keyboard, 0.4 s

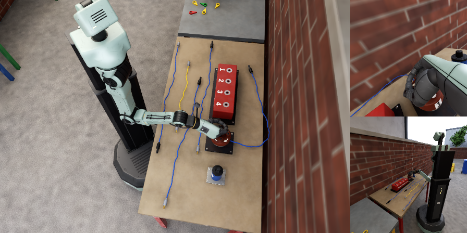R 198 1338 670, 70 54 46, 56 -3 -83, 0, tips 22 47 128, 25 62 130, 8 53 82, -14 49 73. Base. Camera 2345, -5 88 48, 100 6 0

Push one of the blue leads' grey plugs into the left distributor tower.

> r6
